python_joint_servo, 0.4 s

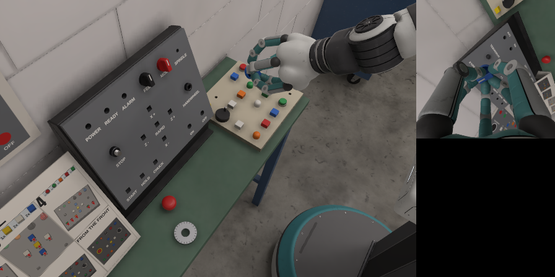R joints -31 -6 135 -73 24 3, 540 170 324, 74 -2 -67, 2 100 -1, 9, tips 0 -13 144, 20 -6 146, 7 10 143, -7 10 143, -20 -6 147. Torso joints 774. Base. Camera 341 665 831, 30 -47 -83, -82 -58 4
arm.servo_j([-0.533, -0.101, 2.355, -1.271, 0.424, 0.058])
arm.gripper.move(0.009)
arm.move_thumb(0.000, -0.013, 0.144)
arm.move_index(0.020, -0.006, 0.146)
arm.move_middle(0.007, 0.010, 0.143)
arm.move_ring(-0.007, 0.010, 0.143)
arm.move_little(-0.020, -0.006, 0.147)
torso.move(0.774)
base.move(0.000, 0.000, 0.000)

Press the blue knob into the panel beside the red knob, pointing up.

arm.servo_j([-0.529, 0.104, 2.252, -1.960, 0.519, 0.722])
arm.gripper.move(0.000)
arm.move_thumb(0.000, -0.004, 0.138)
arm.move_index(-0.003, -0.001, 0.133)
arm.move_middle(0.002, 0.000, 0.137)
arm.move_ring(-0.003, -0.001, 0.137)
arm.move_little(0.005, -0.001, 0.133)
